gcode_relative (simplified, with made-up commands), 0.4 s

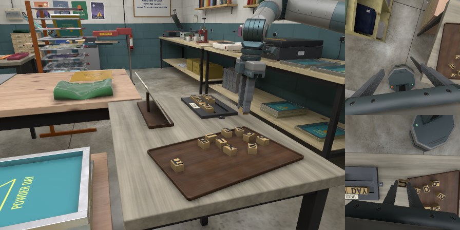R 325 -564 77, 4 -2 -100, 50 86 1, 31. L 565 -98 219, 0 0 -100, 0 -100 0, 128. Base. Camera 1047 -86 361, -59 -72 -35, -77 64 -1

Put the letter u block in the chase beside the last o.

T1 G91 G1 X-33.6 Y-75.6 Z-2.6 A-2.5 B0.4 C31.9 S0.8
